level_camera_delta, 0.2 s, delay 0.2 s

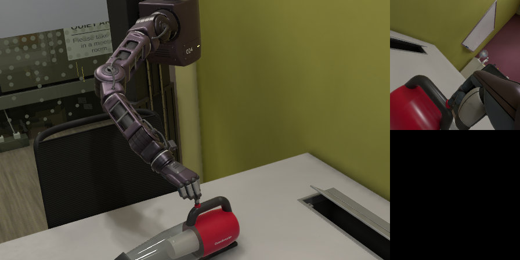R -44 734 1235, 26 96 -13, 72 -28 -63, 0, tips 18 37 67, 15 40 105, 5 36 63, -8 34 56, -19 33 50. Camera 895, -2 40 92, 100 6 0

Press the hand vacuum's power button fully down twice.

R499518501501500502500t500500500i500500500m500500500r500500500l500500500
